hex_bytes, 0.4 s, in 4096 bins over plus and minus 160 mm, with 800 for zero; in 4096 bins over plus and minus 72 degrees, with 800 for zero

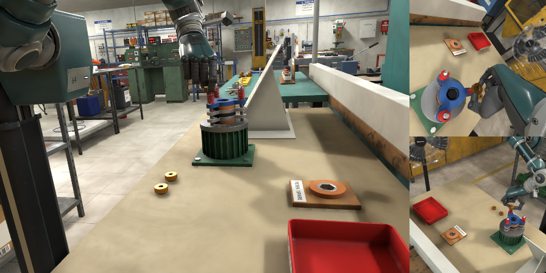R -1 97 682, 0 100 0, 25 0 -97, 9, tips 22 31 106, 18 64 107, 6 44 63, -10 42 57, -22 42 51. Base. Camera 264, -2 28 96, 100 7 0

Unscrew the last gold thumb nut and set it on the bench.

8118098027FF7FD729FFF8008008008008008008008008007FE80E7F3800800800800800800
